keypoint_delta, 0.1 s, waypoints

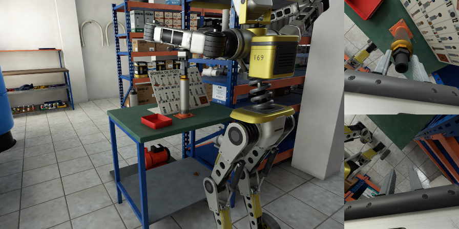R 487 87 1389, -11 99 0, 2 0 100, 28. L 70 153 1332, 0 100 0, 30 0 95, 44. Base. Camera 426, -1 30 95, 100 2 0

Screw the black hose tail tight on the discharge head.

R501500500499500500499500500 L500499500473501502526501497
